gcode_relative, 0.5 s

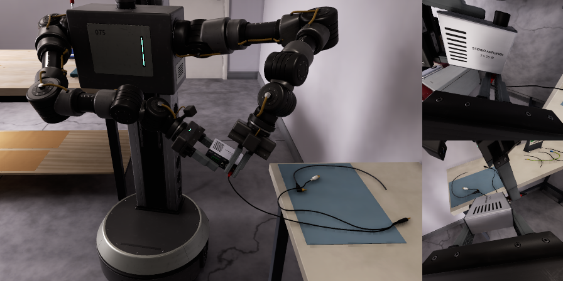R 418 373 107, 12 85 -52, 99 -10 6, 70. L 479 421 117, 27 -45 -85, 13 89 -44, 10. Camera 1184 486 600, -86 -15 -49, -17 99 1

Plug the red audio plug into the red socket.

T1 G91 G1 X3.5 Y-0.5 Z-0.1 A0.3 B0.0 C-0.4 S59.8
T2 G91 G1 X-10.8 Y1.7 Z-2.5 A-0.1 B0.4 C0.2 S0.0
